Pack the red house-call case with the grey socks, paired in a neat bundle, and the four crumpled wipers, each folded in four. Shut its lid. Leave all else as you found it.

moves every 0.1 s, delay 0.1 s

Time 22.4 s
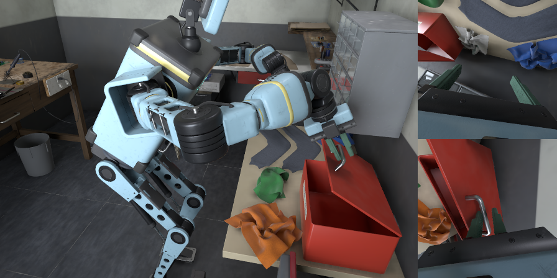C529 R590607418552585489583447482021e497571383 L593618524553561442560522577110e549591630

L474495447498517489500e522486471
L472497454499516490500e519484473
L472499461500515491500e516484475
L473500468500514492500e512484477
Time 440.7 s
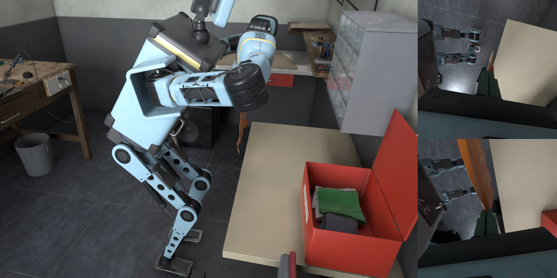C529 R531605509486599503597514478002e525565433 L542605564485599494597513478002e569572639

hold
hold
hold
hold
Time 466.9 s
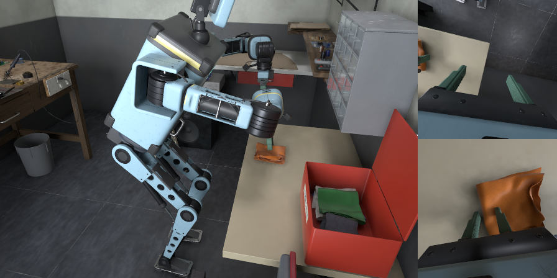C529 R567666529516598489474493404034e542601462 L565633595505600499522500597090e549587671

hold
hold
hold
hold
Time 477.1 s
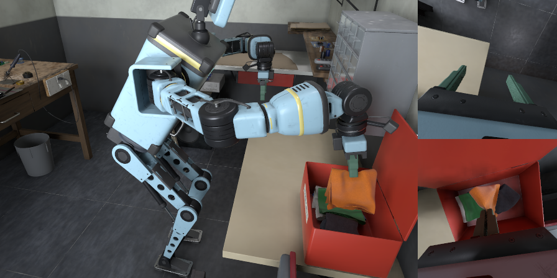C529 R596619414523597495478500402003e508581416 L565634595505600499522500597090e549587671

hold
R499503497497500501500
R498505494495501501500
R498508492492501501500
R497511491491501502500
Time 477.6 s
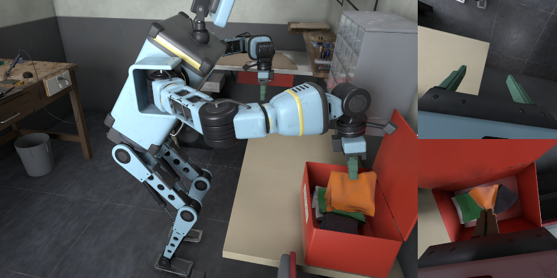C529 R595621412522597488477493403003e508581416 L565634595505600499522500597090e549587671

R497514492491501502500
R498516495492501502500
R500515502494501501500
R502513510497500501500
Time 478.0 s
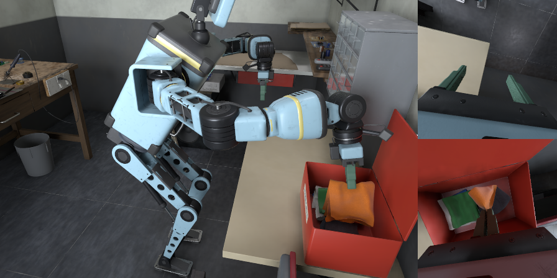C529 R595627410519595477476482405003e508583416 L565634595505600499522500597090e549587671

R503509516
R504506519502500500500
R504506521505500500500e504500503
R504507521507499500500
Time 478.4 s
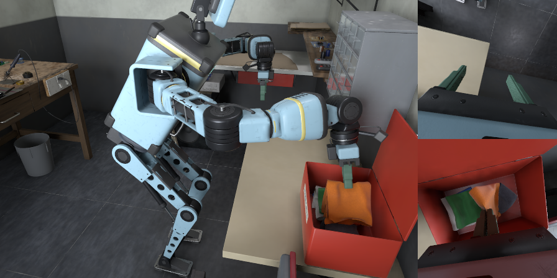C529 R596631418519596479477484404003e510584418 L565634595505600499522500597090e549587671

R503507517506499500500
R502505512504500500500
R501502506
R500501502
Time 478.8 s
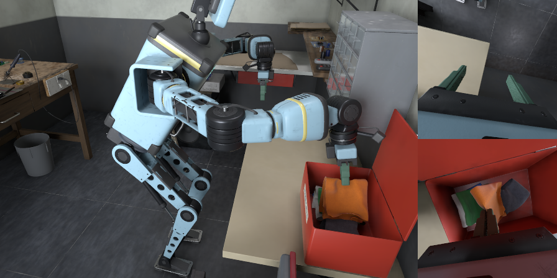C529 R597633424519597485477490403003e512585418 L565633595505600499522500597090e549587671

hold
hold
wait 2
R501502504502500499500
R502506508504499499500
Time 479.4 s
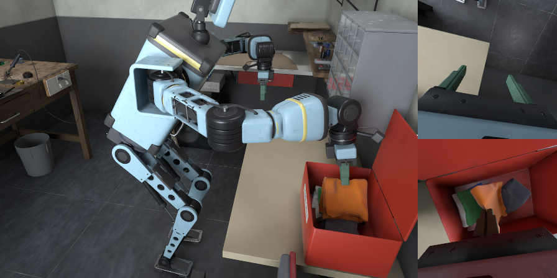C529 R597633424519597485477490403003e511586418 L565634595505600499522500597090e549587671

R502510513506499499500
R503511516507499498500
R503513516507499498500
R503515515508499498500
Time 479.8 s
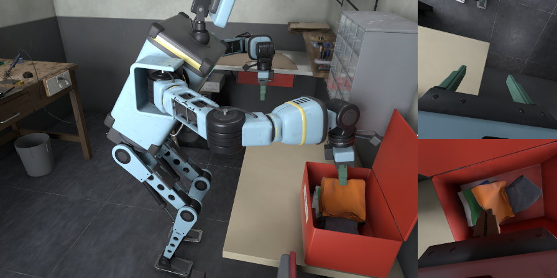C529 R598637430521598494478499402003e511589418 L565634595505600499522500597090e549587671

R503516514509499498500
R502516513510499498500
R501517511509499498500
R502517508508499498500
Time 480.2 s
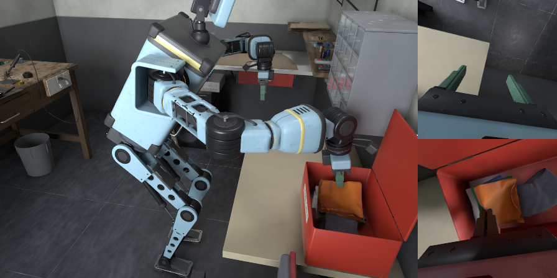C529 R600644435524597507480512403003e511593418 L565634595505600499522500597090e549587671

R502515506506500499500
R501510504504500499500
R500505503
R499501501501500500500
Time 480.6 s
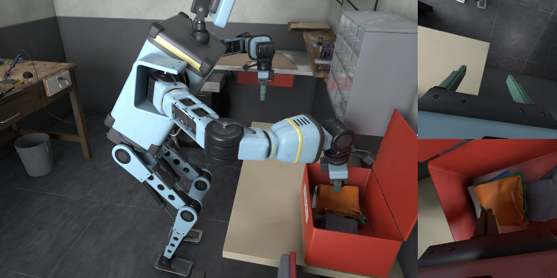C529 R600650438526595515481520404003e510596418 L565634595505600499522500597090e549587671

R500500500
hold
hold
R500499502501500500519
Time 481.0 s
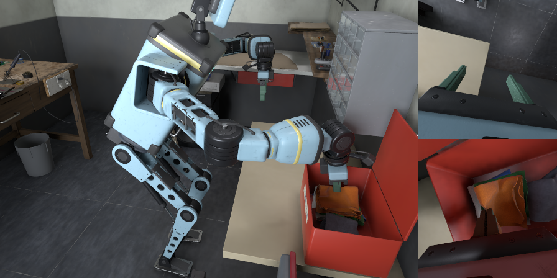C529 R600650438526595515481520404003e510596418 L565634595505600499522500597090e549587671

R500498504503499499500
R500497505504499499500
R500498504503500500500
R501498503502500500500
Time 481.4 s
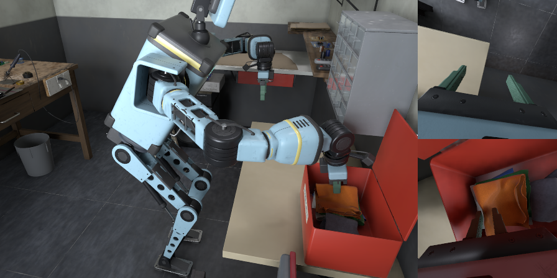C529 R600649439526595519482524405022e510597418 L565633595505600499522500597090e549587671

hold
R500500500
hold
R500499499
R499491498
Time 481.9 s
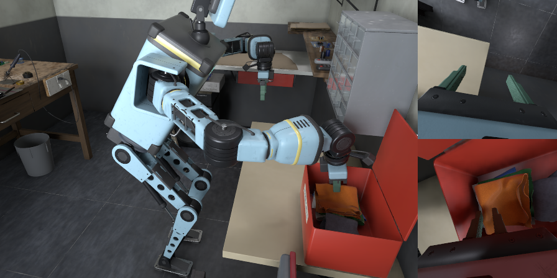C529 R600649440526594520482526405022e510597418 L565634595505600499522500597090e549587671

R498481496
R495473489497500500500
R492469482494499499500
R491467477492499499500
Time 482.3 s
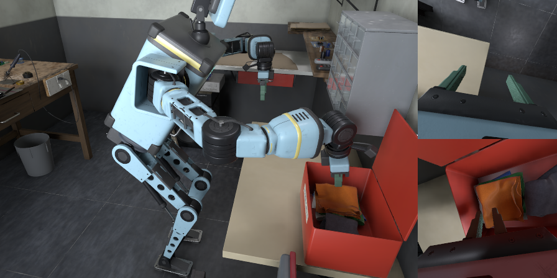C529 R598638435527595516482522404022e508592416 L565634595505600499522500597090e549587671

R490468476491499500500
R490469475491498500500e491480494
R491470475490498499500e493481495
R493476479492498499500
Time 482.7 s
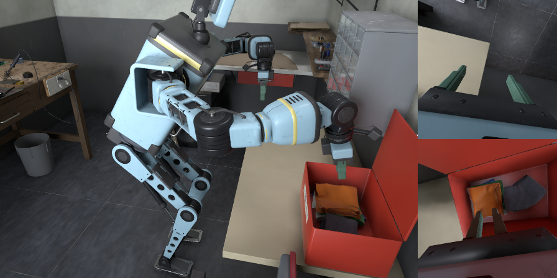C529 R594624425528596504485508402022e504584414 L565633595505600499522500597090e549587671

R495484486495499500500
R498492492
R500497497499500500500
R500500500
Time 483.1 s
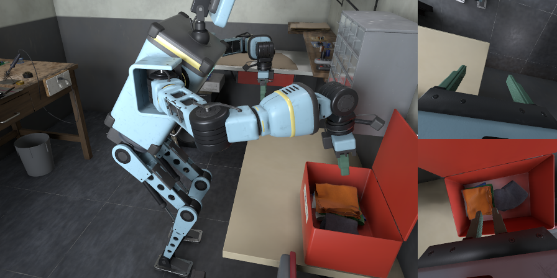C529 R593620421528596499486504401022e503583413 L565634595505600499522500597090e549587671

hold
R500500500500500500514
R499496498498497499500
R499490496496493498500
R499485494495490497500
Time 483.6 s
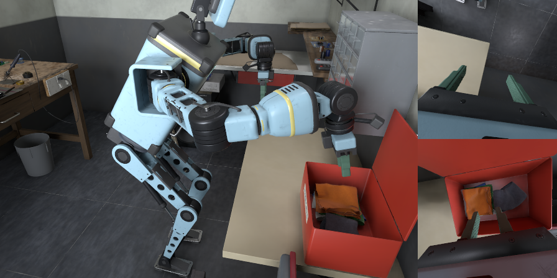C529 R592618420529596498491501400036e502582413 L565634595505600499522500597090e549587671

R499481492494488497500
R498480491493486497500
R498480491492486496500
R498480492493486496500
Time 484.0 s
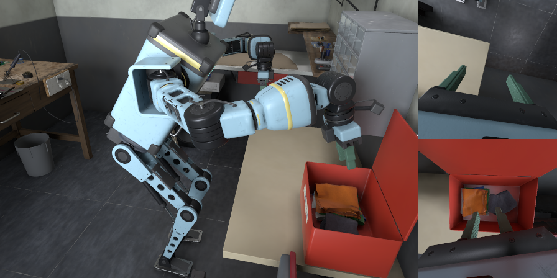C529 R592610416534594495510491401036e499580412 L565634595505600499522500597090e549587671

R499479492493486496500
R501481492492486497500
R503482493492487497500
R505484494492487497500
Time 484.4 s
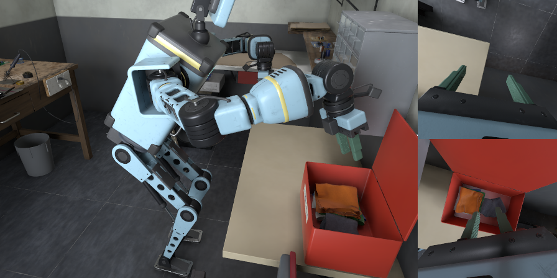C529 R592601413540591492529479407036e498577411 L565634595505600499522500597090e549587671

R506485494492487497500
R507485494491487497500
R507485494491487497500
R507485494491487497500
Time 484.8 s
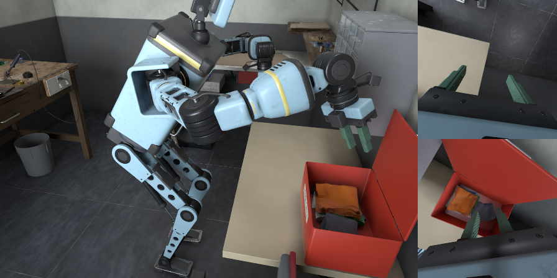C529 R595595410546588489546466418036e498575412 L565634595505600499522500597090e549587671

R507485494491486497500
R508485495491486497500
R508485495492487497500
R507485495492487497500
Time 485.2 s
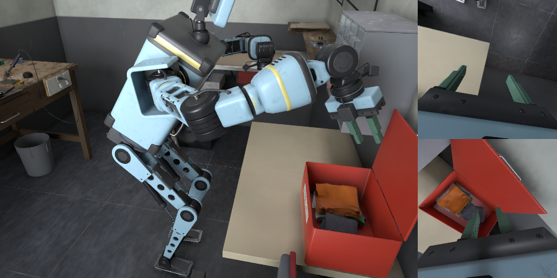C529 R598588408552585488559454434036e499574412 L565634595505600499522500597090e549587671

R507485494491487498500
R511487494491487498500
R515489495491488498500
R518491494490488498500
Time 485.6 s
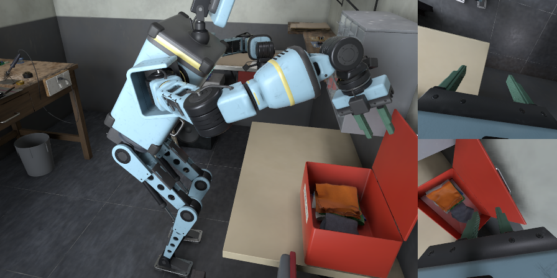C529 R602583405557582488569445453036e502572414 L565633595505600499522500597090e549587671

R520492494489488498500
R519492494490488498500
R518492495490488498500
R515493495492491499500
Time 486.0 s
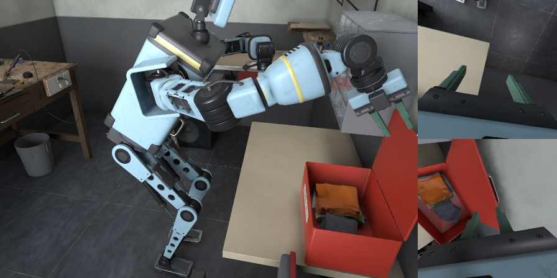C529 R611579403561578487574438476036e508570418 L565634595505600499522500597090e549587671

R511495496495494499500
R505497499497497499500
R501499500
R500500500
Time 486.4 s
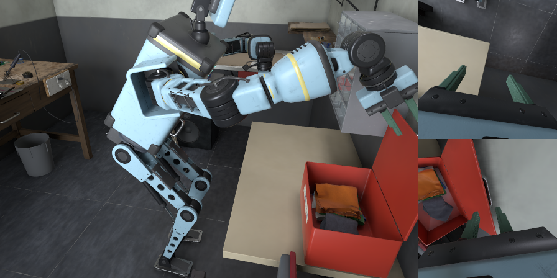C529 R613578402562577486575436483036e510569420 L565633595505600499522500597090e549587671

hold
R501501500
R502504497
R504508493
R507512489
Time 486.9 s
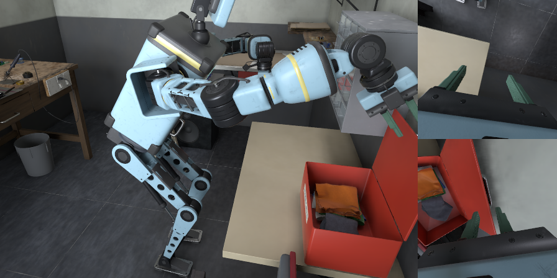C529 R614580401562577486575436483036e511569420 L565633595505600499522500597090e549587671

R509515486
R511517487
R512516490
R510513493
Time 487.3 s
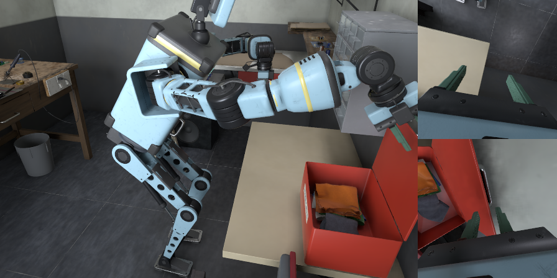C529 R619586395562577486575436483036e515571423 L565634595505600499522500597090e549587671

R507509495
R503505497500500500500
hold
hold
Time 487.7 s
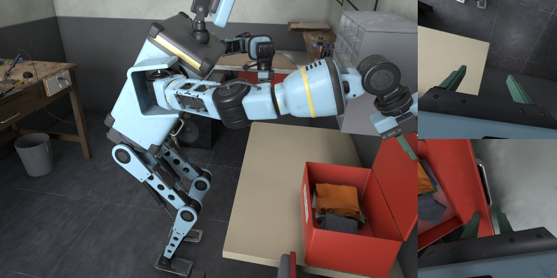C529 R620589394562577486575436483036e517572424 L565633595505600499522500597090e549587671

hold
R494500501500500499500
R486500503
R478501504500500499500
R474502506500500498500e466506477
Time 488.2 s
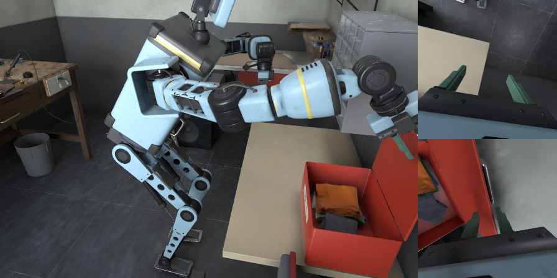C529 R617589395563576486574435483036e510574418 L565634595505600499522500597090e549587671

R472505506500500498500
R472507506500500498500
R474509505500499497500
R474509505499499496500
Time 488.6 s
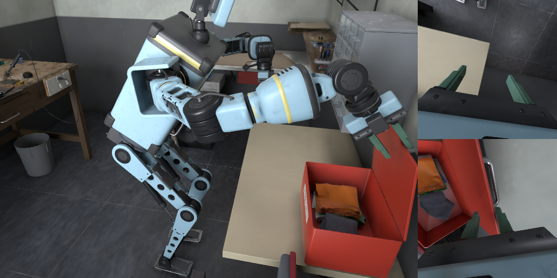C529 R605591398566574485572432484036e495577410 L565634595505600499522500597090e549587671

R475511505499500496500
R475512506500500496500
R477514505500500496500
R478515504499500495500
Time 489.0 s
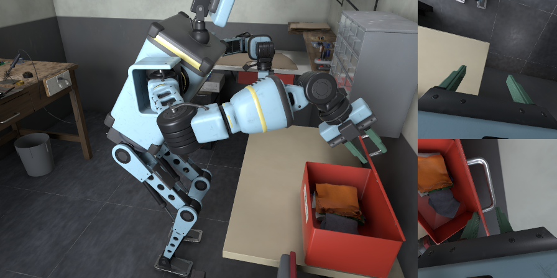C529 R594596400571569484567428485036e480581405 L565634595505600499522500597090e549587671

R479517504499499494500
R480518504499499494500
R481520504499500494500
R482521504499500494500
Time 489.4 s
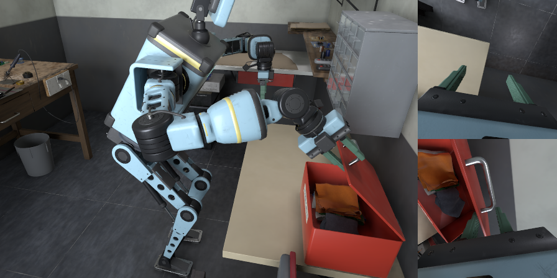C529 R585603402576562483561422486036e467584404 L565633595505600499522500597090e549587671

R484522504499500493500
R486523504499500493497
R487525504498500493509
R489525504498499493500
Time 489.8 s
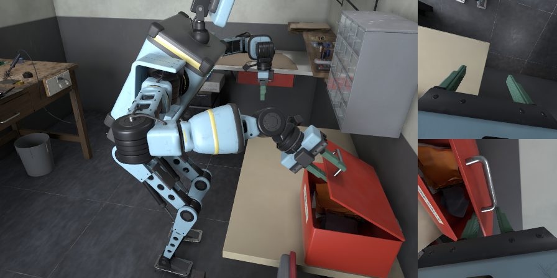C529 R578613403583553481551415487036e456585404 L565633594505600499522500597090e549587671

R491525504499499493500
R492526504499499493500
R495521504499499495500
R497515504499499497500
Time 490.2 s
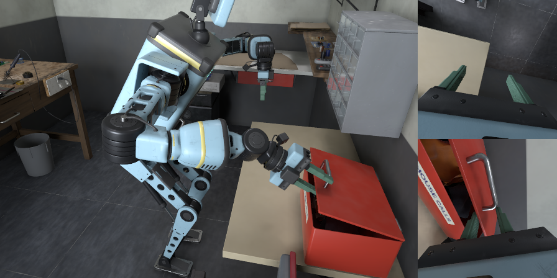C529 R574623403588543480542410490038e451585405 L565633594505600499522500597090e549587671

R499508504
hold
R501500504500498500507
hold
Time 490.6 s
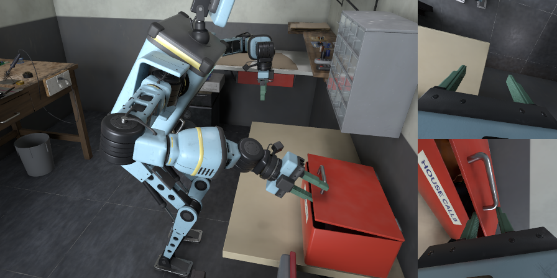C529 R573626404589541479540409490038e451586405 L565633594505600499522500597090e549587671

R501499504500499501500
hold
hold
hold
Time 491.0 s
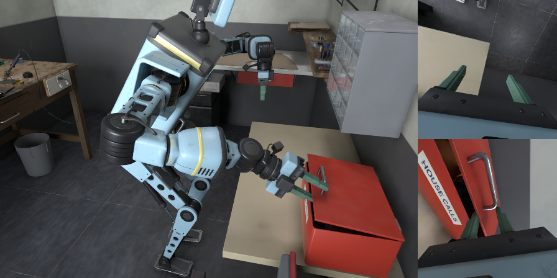C529 R573626404589541479540409490038e451586405 L565633594505600499522500597090e549587671

hold
R500501504
R499502505
R498503505
R496503505
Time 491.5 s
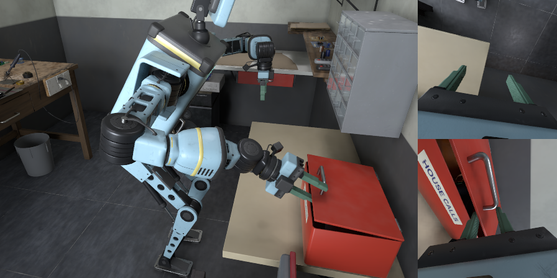C529 R573627404589541479540409490038e450586405 L565633594505600499522500597090e549587671

R494503505
R493502505
R491501505
R489501505
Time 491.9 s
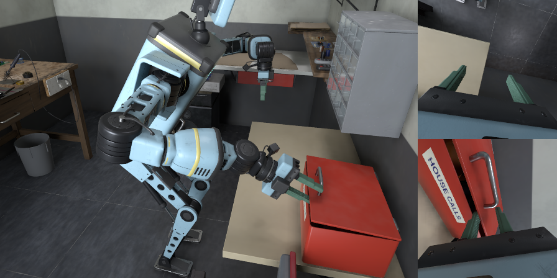C529 R570628406589541481540409491035e448585405 L565633595505600499522500597090e549587671

R489502503e489502502 Le499500500
R493501501e493504502
hold
hold
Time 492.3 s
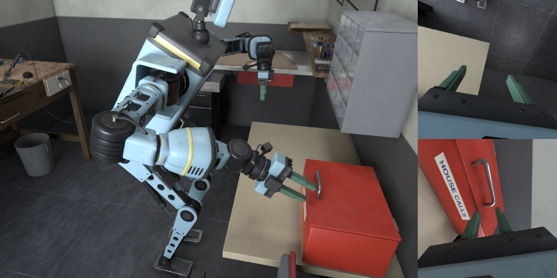C529 R567629406589541480540409491035e445585406 L565634595505600499522500597090e549587671

R499500501500500501540
R494500504501500503540
R488501508501500506540
R483501512502500510535
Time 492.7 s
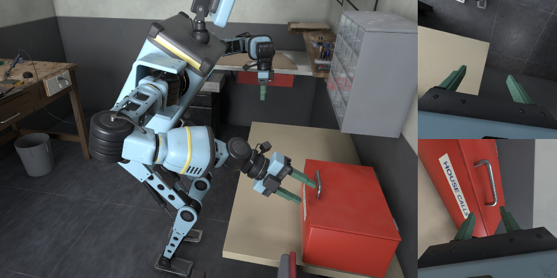C529 R564629408587546481544411490069e443585406 L565633595505600499522500597090e549587671

R481502516502500513500
R481503518503500514500
R483502519503500514500
R484502520503500515500
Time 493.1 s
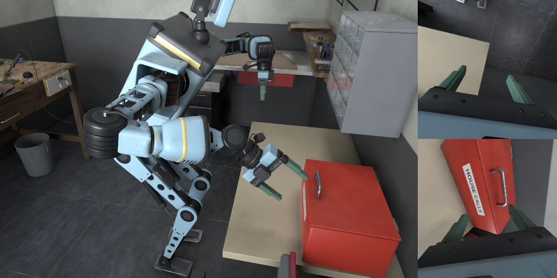C529 R556630416576563483561422486090e441583407 L565634595505600499522500597090e549587671

R484503521503500515500
R484502521503500515500
R483501521503500514500
R483501522503500514500
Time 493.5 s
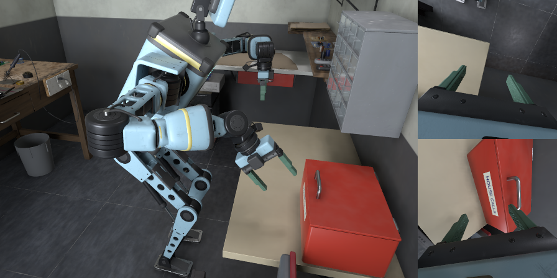C529 R549631425561578486576438483090e444583406 L565634595505600499522500597090e549587671

R483501522503500514500
R486501517502500511500
R490501512502500508500
hold
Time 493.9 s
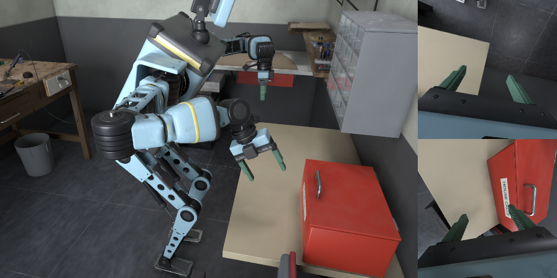C529 R543631433547588489586452481090e448583405 L565634595505600499522500597090e549587671

R499500502
hold
hold
hold
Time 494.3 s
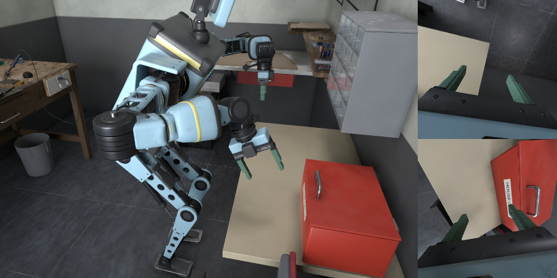C529 R542631433546588490586453481090e448583405 L565634595505600499522500597090e549587671

hold
hold
hold
hold
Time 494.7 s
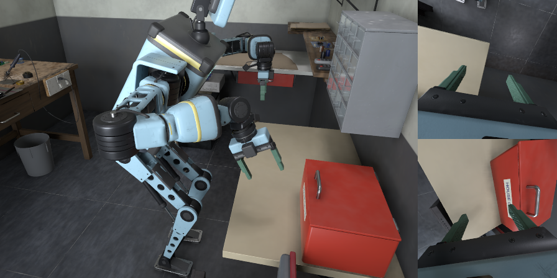C529 R542631433546588490586453481090e448583405 L565634595505600499522500597090e549587671

done
